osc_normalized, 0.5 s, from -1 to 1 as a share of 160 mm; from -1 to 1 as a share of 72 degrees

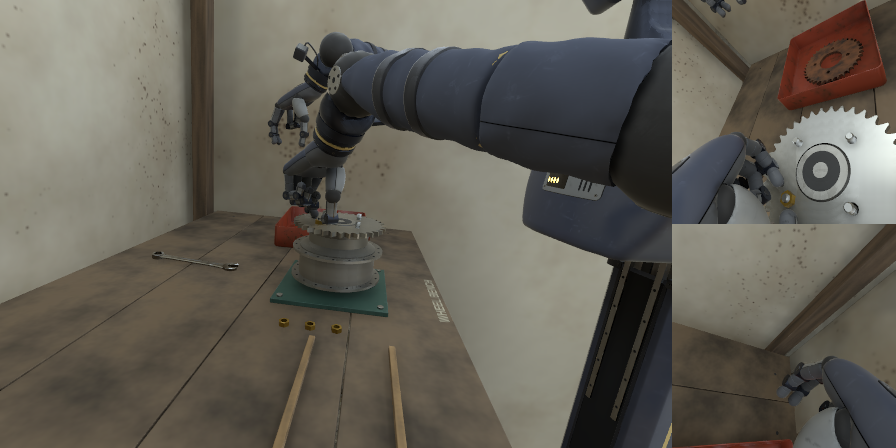R 595 -337 241, 0 0 -100, 80 -60 0, 61, tips 15 9 124, 24 84 125, 6 85 125, -10 40 66, -21 39 59. L 534 -12 118, 0 0 -100, -40 92 0, 12, tips 17 -28 107, 18 -66 108, 6 -44 74, -10 -40 65, -22 -40 59. Base. Camera 572 515 246, -12 -96 -23, -99 11 8

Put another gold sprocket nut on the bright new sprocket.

[0.000, 0.000, 0.000, 0.000, 0.000, 0.000, -0.26, 0.000, 0.000, 0.000, 0.000, 0.000, 0.000, 0.000, 0.000, 0.000, 0.000, 0.000, 0.000, 0.000, 0.000, 0.000, -0.100, 0.354, 0.114, 0.001, -0.001, 0.109, 0.75, 0.000, 0.000, 0.000, 0.000, 0.000, 0.000, 0.000, 0.000, 0.000, 0.000, 0.000, 0.000, 0.000, 0.000, 0.000, 0.000, 0.000, 0.000]
